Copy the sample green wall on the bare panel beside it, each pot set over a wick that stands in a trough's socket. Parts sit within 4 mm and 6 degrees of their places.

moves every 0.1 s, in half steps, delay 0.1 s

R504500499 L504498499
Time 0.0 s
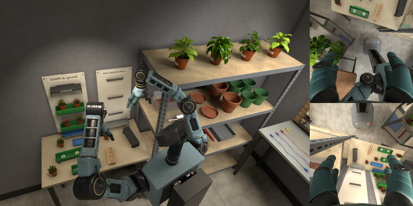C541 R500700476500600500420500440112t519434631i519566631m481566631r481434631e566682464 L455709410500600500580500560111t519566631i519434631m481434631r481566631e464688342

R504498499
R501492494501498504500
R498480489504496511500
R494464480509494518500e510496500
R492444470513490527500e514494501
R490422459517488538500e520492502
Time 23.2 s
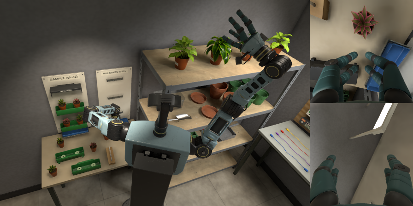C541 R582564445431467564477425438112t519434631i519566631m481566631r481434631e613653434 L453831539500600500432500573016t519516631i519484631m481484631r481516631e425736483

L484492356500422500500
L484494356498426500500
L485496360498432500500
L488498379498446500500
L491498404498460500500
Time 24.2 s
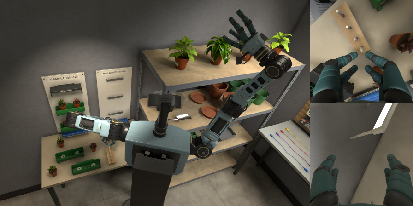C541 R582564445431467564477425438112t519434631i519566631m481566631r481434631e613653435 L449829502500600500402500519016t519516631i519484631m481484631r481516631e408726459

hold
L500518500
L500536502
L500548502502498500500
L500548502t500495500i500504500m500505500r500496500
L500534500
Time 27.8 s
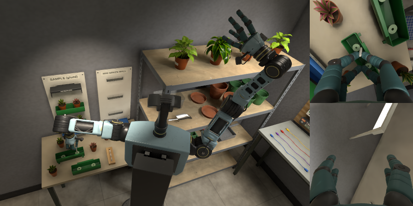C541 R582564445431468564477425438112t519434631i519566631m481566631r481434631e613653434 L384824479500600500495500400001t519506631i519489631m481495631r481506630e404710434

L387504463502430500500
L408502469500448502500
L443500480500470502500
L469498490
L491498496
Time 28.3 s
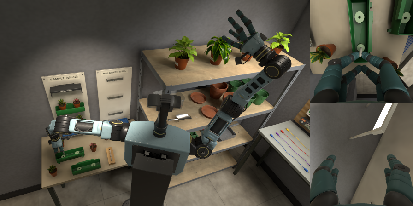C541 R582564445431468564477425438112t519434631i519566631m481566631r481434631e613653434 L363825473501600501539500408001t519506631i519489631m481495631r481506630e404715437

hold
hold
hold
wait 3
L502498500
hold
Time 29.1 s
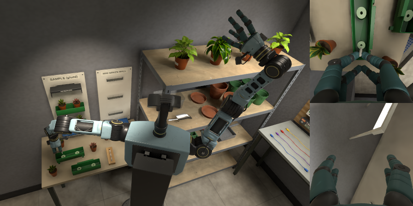C541 R582564445431467564477425438112t519434631i519566631m481566631r481434631e613653434 L362825472500600500541500409001t519506631i519489631m481495631r481506630e404715438

hold
L504516499504498501500
L505534497506498501500
L503544496
L502544498
L500538498502500502500
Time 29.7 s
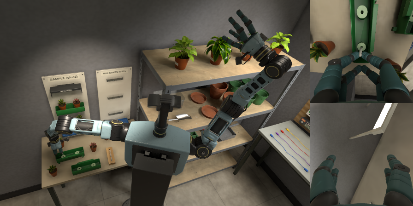C541 R582564445431468564477425438112t519434631i519566631m481566631r481434631e613653434 L362830472500600503541502409001t519506631i519489631m481495631r481506630e404717440

L500536498
L500534498
L502534498
L502526498
hold
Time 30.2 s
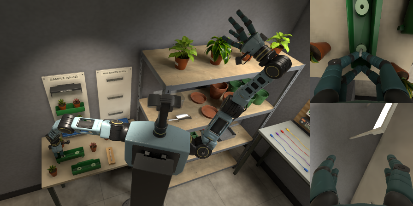C541 R582564445431468564477425438112t519434631i519566631m481566631r481434631e613653434 L362837472499600503541503409001t519506631i519489631m481495631r481506630e405722447

hold
hold
hold
hold
Lt500496498i500508497m500506497r500494497
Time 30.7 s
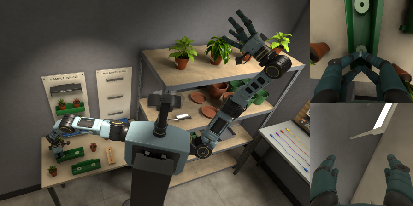C541 R582564445431467564477425438112t519434631i519566631m481566631r481434631e613653434 L362838472499600503541503409001t519506631i519489631m481495631r481506630e405723449

L502496500t500501500i500501500m500499500r500499500
Lt500502500i500498500m500498500r500502500
Lt500504500i500496500m500496500r500504500
Lt500508500i500492500m500492500r500508500
Li500494499m500492500
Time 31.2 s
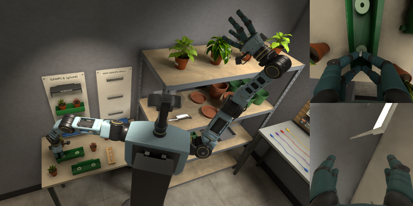C541 R582564445431467564477425438112t519434631i519566631m481566631r481434631e613653434 L362838472499600503541503409006t519509631i519487632m481492631r481508631e405723449

Li500499499
Li500502500
Li500502500
Lm500499500r500501500
hold
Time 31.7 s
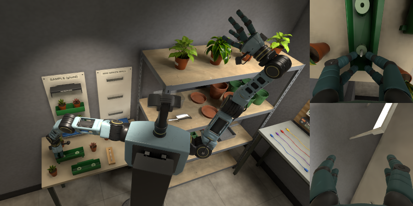C541 R582564445431467564477425438112t519434631i519566631m481566631r481434631e613653434 L362838472499600503541503409016t519516631i519484631m481485631r481515631e405723449

hold
hold
hold
hold
hold
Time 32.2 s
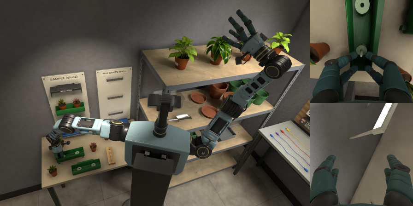C541 R582564445431467564477425438112t519434631i519566631m481566631r481434631e613653434 L362838472499600503541503409016t519516631i519484631m481484631r481516631e405723449

hold
hold
hold
hold
hold
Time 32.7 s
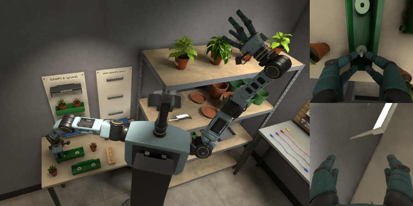C541 R582564445431467564477425438112t519434631i519566631m481566631r481434631e613653434 L362838472499600503541503409016t519516631i519484631m481484631r481516631e405723449

hold
hold
hold
hold
hold
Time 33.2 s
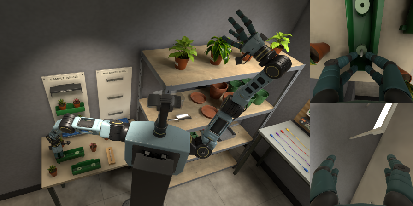C541 R582564445431467564477425438112t519434631i519566631m481566631r481434631e613653434 L362838472499600503541503409016t519516631i519484631m481484631r481516631e405723449

L502484498
L504472499500502500500
L520466502500508500500
Re500500500 L541468508500520500500e493462466
L574468517500540500500
L604464529498562500500
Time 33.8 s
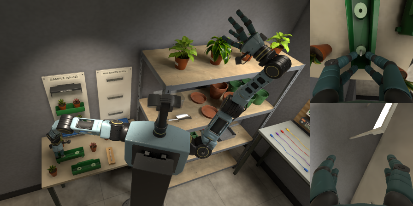C541 R582564445431467564477425438112t519434631i519566631m481566631r481434631e613653434 L364834473499600503538503408016t519516631i519484631m481484631r481516631e404719444

L623460537500578500500
L629462538500588500500
L627468536500594500500
L624476531498596500500
L623484529498596500500e501490496
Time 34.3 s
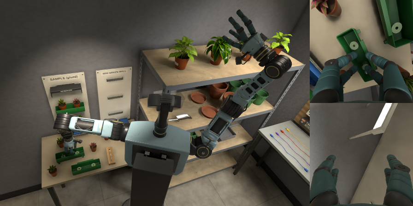C541 R582564445431467564477425438112t519434631i519566631m481566631r481434631e613653434 L386828479500600502490502401016t519516631i519484631m481484631r481516631e404710438

L619490526498596500500e500504502
L617496526500594500500
L617498526500594500500
L619502526500594500500
L621506526500594500500
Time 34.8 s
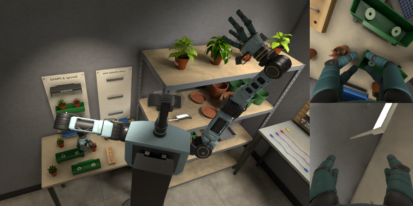C541 R582564445431467564477425438112t519434631i519566631m481566631r481434631e613653435 L409826485501600501432501427016t519516631i519484631m481484631r481516631e404710439

L623508527500594500500
L629510526500594500500
L635510529500592502500
L639510530500588502500
L623508527500572500500
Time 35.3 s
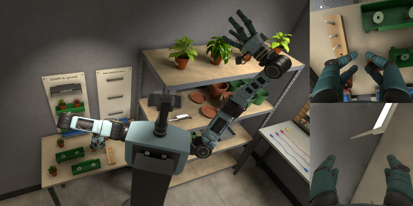C541 R582564445431468564477425438112t519434631i519566631m481566631r481434631e613653435 L433828490500600500402500482016t519516631i519484631m481484631r481516631e405717447

L602506521500556500500
L567502511
L536500505502518500500
hold
hold
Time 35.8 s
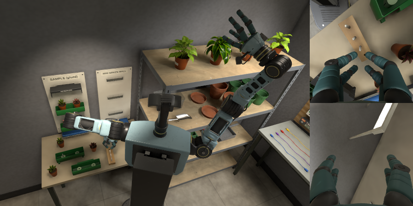C541 R582564445431468564477425438112t519434631i519566631m481566631r481434631e613653435 L451829495500600500402500518016t519516631i519484631m481484631r481516631e407725456

hold
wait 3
L500500498
L499500496
hold
hold
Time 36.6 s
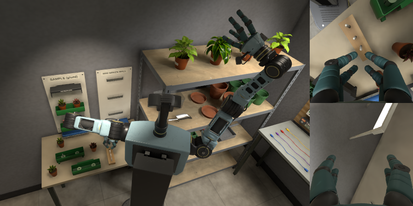C541 R582564445431467564477425438112t519434631i519566631m481566631r481434631e613653435 L451829495500600500402499519016t519516631i519484631m481484631r481516631e407726456

hold
hold
L502512498
L502524498500498498500
L503536496
L503540496
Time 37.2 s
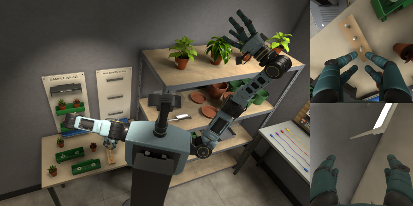C541 R582564445431467564477425438112t519434631i519566631m481566631r481434631e613653435 L452831495500600500402500519016t519516631i519484631m481484631r481516631e407726456

L501536496
L502530498500500500500t500495500i500505500m500505500r500496500
L500520498
L502512498t500495500i500505500m500505500r500496500
Lt500495500i500505500m500505500r500495500
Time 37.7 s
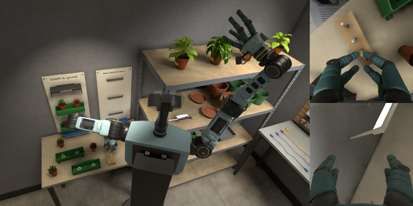C541 R582564445431468564477425438112t519434631i519566631m481566631r481434631e613653435 L452838494500600500402500518008t519512631i519487631m481488631r481513631e409730458

L500502498t500495500i500505500m500505500
Lt500499500i500503500m500505500r500495500
Li500500499m500505500r500495500
Li500500499r500495500
Lt500495498i500507498m500504498r500496498
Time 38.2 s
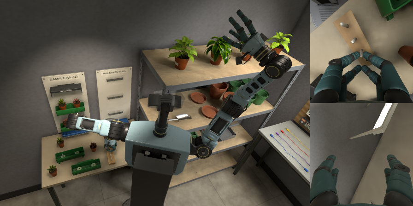C541 R582564445431467564477425438112t519434631i519566631m481566631r481434631e613653435 L452838494500600500402500518004t519510632i519489631m481494632r481507631e409731459

L500496500t500492497i500512496m500509495r500492495
L500480498t500490496i500515494m500512493r500489493
L500462498r500489494
L498454498
L493458496500502500500
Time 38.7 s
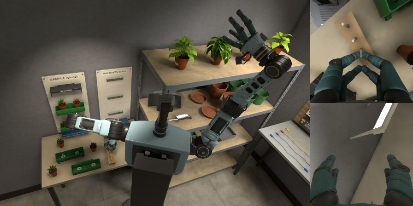C541 R582564445431467564477425438112t519434631i519566631m481566631r481434631e613653435 L452835495500600500402500518001t519508631i519491631m481495630r481506630e408729458

L466466495500512500500
L436472493500524500500
L402474488500542500500
L378474486500556500500
L365472483500566500500
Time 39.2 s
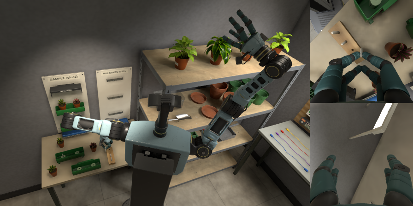C541 R582564445431467564477425438112t519434631i519566631m481566631r481434631e613653435 L442829493501600500405501532001t519508631i519491631m481495630r481506630e406722452

L359472482500574502500e491448445
L357476481500578502500
L357480481500578502500
L357490479500576502500
L361496480500570502500
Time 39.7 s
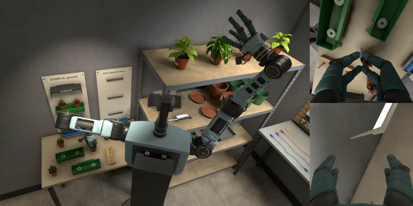C541 R582564445431467564477425438112t519434631i519566631m481566631r481434631e613653434 L417825490500600499428501569001t519508631i519491631m481495630r481506630e404712442

L379502482500556502500
L403502487500542502500
L438502492
L468500496
hold
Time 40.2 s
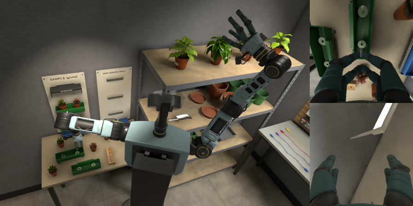C541 R582564445431468564477425438112t519434631i519566631m481566631r481434631e613653434 L394825487500600499458501591001t519508631i519491631m481495630r481506630e404710440

hold
hold
hold
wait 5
L504516499497500504500
L506532499494500507500
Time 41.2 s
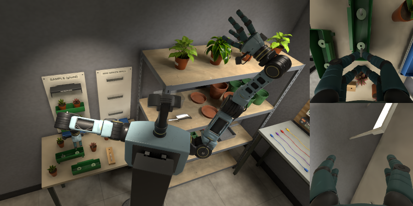C541 R582564445431468564477425438112t519434631i519566631m481566631r481434631e613653434 L393825487499600499459501591001t519508631i519491631m481495630r481506630e404710441

L506544499494500509500
L504546499
L502542498
L502536498
L502534498
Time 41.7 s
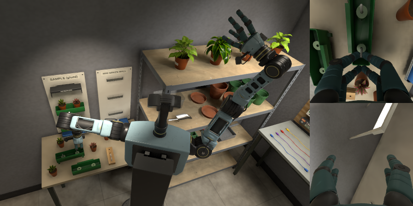C541 R582564445431468564477425438112t519434631i519566631m481566631r481434631e613653434 L393832487495600496459502591001t519508631i519491631m481495630r481506630e404715445

L502534498
L502526498
hold
hold
L500500498
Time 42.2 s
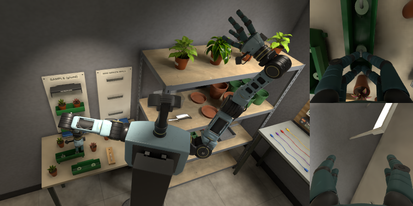C541 R582564445431468564477425438112t519434631i519566631m481566631r481434631e613653434 L393838487495600496459502591001t519508631i519491631m481495630r481506630e405720448

hold
hold
hold
hold
Lt500494497i500511495m500508496r500492496
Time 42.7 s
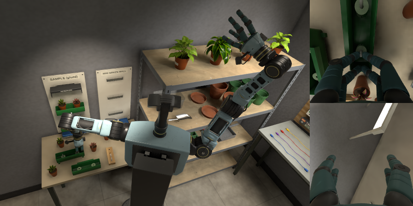C541 R582564445431468564477425438112t519434631i519566631m481566631r481434631e613653434 L393839487495600496459502591001t519508631i519491631m481495630r481506630e405720448

L502496498t500498499i500504499m500503499r500497499
Lt500501500i500499500m500499500r500501500
Lt500503500i500497500m500497500r500503500
Lt500505500i500495500m500495500r500505500
Lt500507500i500493499m500492500r500507500
Lt500504500i500496499m500493500
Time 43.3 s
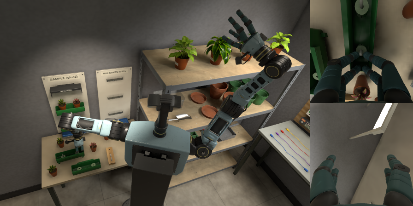C541 R582564445431468564477425438112t519434631i519566631m481566631r481434631e613653434 L393838487495600496459502591010t519513631i519487632m481491631r481510630e405719448

L500498498t500502500i500498500
Lm500497500
Lr500501500
Lr500501501
hold
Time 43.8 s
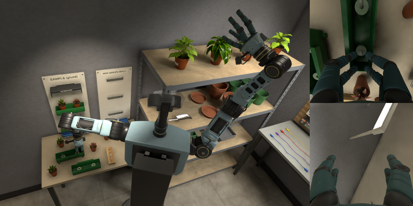C541 R582564445431468564477425438112t519434631i519566631m481566631r481434631e613653434 L393838487495600496459502591016t519516631i519483631m481484631r481515631e405719448

hold
hold
hold
L502484498
L500472498
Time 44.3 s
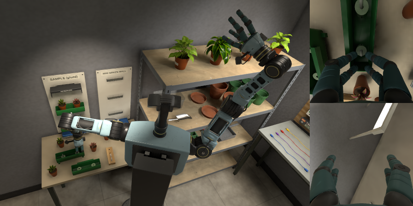C541 R582564445431468564477425438112t519434631i519566631m481566631r481434631e613653434 L393838487495600496459502591016t519516631i519483631m481484631r481516631e405719448

L488462498500500498500
L470462498503500496500
L438464496505500495500
L409468494507500493500
L404480493
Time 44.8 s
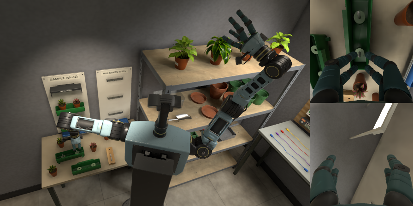C541 R582564445431467564477425438112t519434631i519566631m481566631r481434631e613653434 L388832487497600497459501591016t519516631i519483631m481484631r481516631e404716446

L415490495505500495500
L445498497
hold
hold
hold
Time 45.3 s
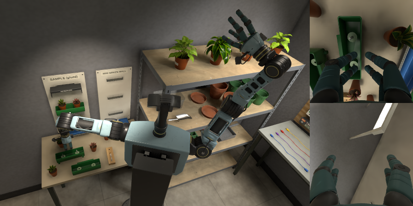C541 R582564445431468564477425438112t519434631i519566631m481566631r481434631e613653434 L375831486500600500459500591016t519516631i519483631m481484631r481516631e404717446

hold
hold
L501514496
L501532496
L503546496502500500500
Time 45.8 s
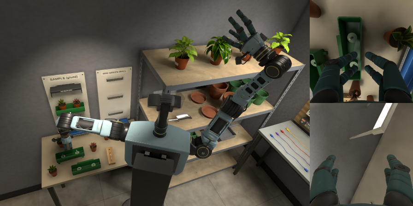C541 R582564445431468564477425438112t519434631i519566631m481566631r481434631e613653434 L374832486500600500459500591016t519516631i519483631m481484631r481516631e404718447

L503552496t500495500i500506500m500504501r500494500
L503550496
L502546498t500495500i500506500m500504500r500494500
L502530498t500495500i500506500m500506500r500494500
L500516498t500495500i500506500m500506500r500494500
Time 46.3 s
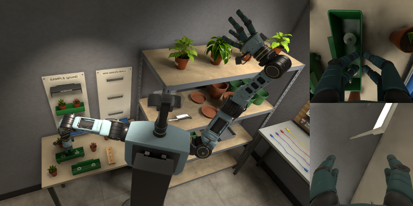C541 R582564445431468564477425438112t519434631i519566631m481566631r481434631e613653434 L375841486500600500459500591005t519511631i519489631m481488631r481510631e406724451

Lt500495500i500506500m500505500r500495500
Lt500499499i500503499m500502499r500497499
Lt500489494i500519489m500518490r500481489
Lt500478486i500534476m500533477r500467476
Lt500472481i500541465m500540467r500459465
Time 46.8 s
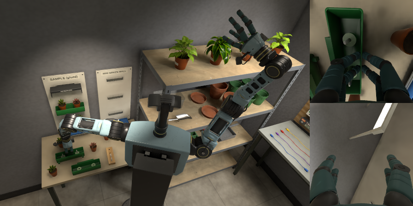C541 R582564445431467564477425438112t519434631i519566631m481566631r481434631e613653434 L375843486500600501459499591000t519507630i519493631m481493631r481506631e406726452

Li500540466r500461466
L502494498
L504474499500506500500t500474482
L508450500500516500500
L521422506500534500500
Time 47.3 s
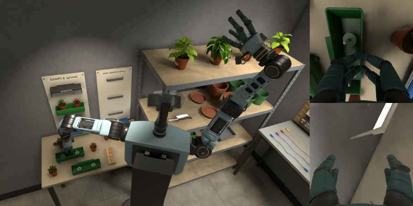C541 R582564445431468564477425438112t519434631i519566631m481566631r481434631e613653434 L375841486500600500460500592000t519506630i519494631m481493630r481505631e406726452

L538406512500552500500
L557408522500566500500e489440445
L567420530500572500500
L574438535500574500500
L578452540500574500500
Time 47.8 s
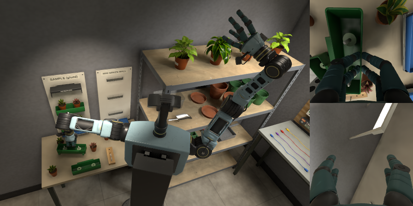C541 R582564445431467564477425438112t519434631i519566631m481566631r481434631e613653434 L383825490500600501496499600000t519506630i519494631m481493630r481505631e404714443

L577464544500574500500
L576470546500574500500
L574476546500574500500
L572478545500574500500
L571482545500574500500
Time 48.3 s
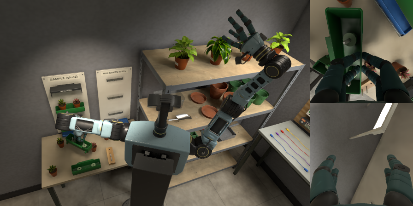C541 R582564445431468564477425438112t519434631i519566631m481566631r481434631e613653434 L398819498499600500545500590000t519506630i519494631m481493630r481505631e404712442

L570486547498574498500
L568488546498574498500
L566488548500574498500
L564488548500572500500
L563490550502572500500
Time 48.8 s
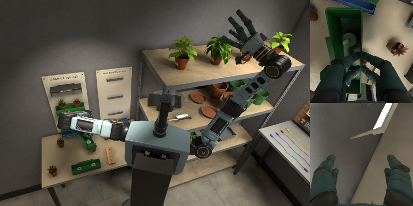C541 R582564445431468564477425438112t519434631i519566631m481566631r481434631e613653434 L410817508500600500582500557000t519506630i519494631m481493630r481505631e404715446

L564490548500572500500
L563490550502574500500
L563492550500574500500
L563492551500574500500
L565492552500574500500
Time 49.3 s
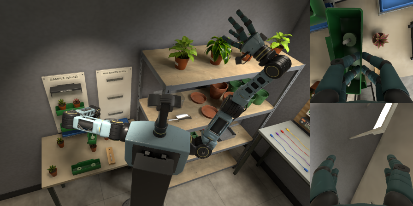C541 R582564445431468564477425438112t519434631i519566631m481566631r481434631e613653434 L422815518500600500599500510000t519506630i519494631m481493630r481505631e406720454

L565492554502574500500
L565492554502574500500
L565492554502572500500
L568492557502572500500t500475483i500540465e531528557
L570492559500574500500e536524562
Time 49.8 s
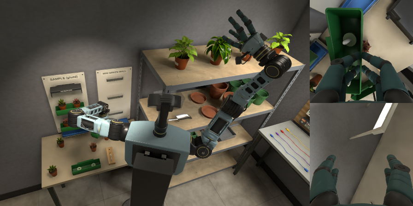C541 R582564445431468564477425438112t519434631i519566631m481566631r481434631e613653434 L435814529500600500592500461000t519506630i519494631m481493630r481505631e410727463

L573492562500574500500
L576492566502574500500
L580492569502574500500
L583492572502572500500
L578490567502564500500
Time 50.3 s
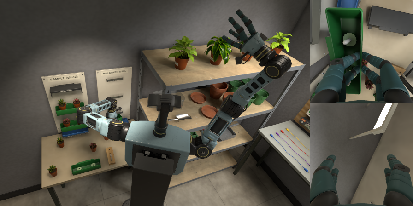C541 R582564445431468564477425438112t519434631i519566631m481566631r481434631e613653434 L449814542500600499562499422000t519506630i519494631m481493630r481505631e418732476

L568492557502550500500
L547492538502532500500
hold
hold
hold
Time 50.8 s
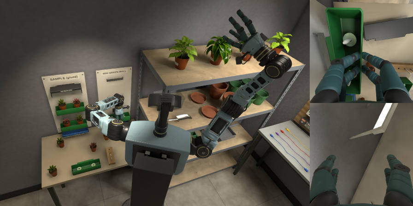C541 R582564445431467564477425438112t519434631i519566631m481566631r481434631e612653434 L459813552500600499539500408000t519506630i519494631m481493630r481505631e428735485

hold
hold
L493500515498500500500
L486500530494500499500
L481500543492498498500
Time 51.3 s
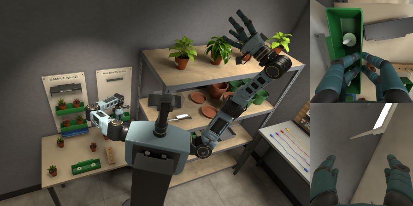C541 R582564445431467564477425438112t519434631i519566631m481566631r481434631e613653434 L459813553500600499538499408000t519506630i519494631m481493630r481505631e428735486

L481500545
L484502540496498499500
L488502530
L493506517
L494512507
